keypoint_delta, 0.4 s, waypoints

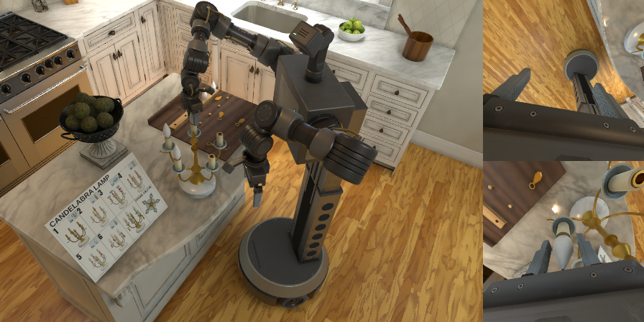R -170 1039 1226, 0 100 1, 53 0 -85, 46. L 66 900 737, 0 100 0, -21 0 98, 110. Base. Camera 1341, 3 73 69, 100 -4 0

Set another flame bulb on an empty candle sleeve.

R502402511496501497502501501 L500500500 B500500500
